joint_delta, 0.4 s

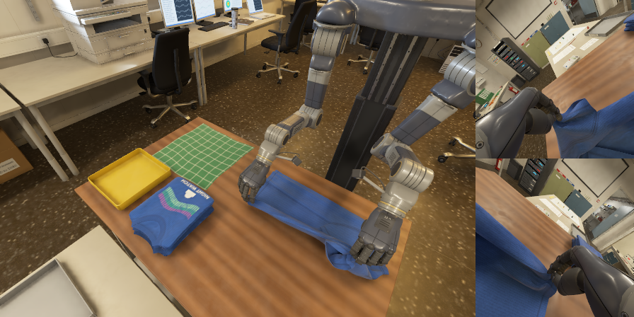R joints -12 7 11 92 -2 -52 1, 540 -183 846, 18 0 -98, 98 0 18, 0, tips 14 52 119, 24 55 125, 4 57 126, -12 49 122, -28 51 109. L joints -44 23 50 97 -10 -64 -11, 565 166 924, 18 0 -98, -98 0 -18, 0, tips 14 -60 116, 22 -47 123, 4 -53 125, -12 -48 122, -28 -50 109. Torso joints 642. Base. Camera 977 95 1514, -58 -46 -68, -63 78 1

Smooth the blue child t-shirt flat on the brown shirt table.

R494448496528497567516500t505523486i495481491m501487494r500500500l500500500 L421362509595538542593500t505486491i497512493m501510495r500500500l500500500 B500500500
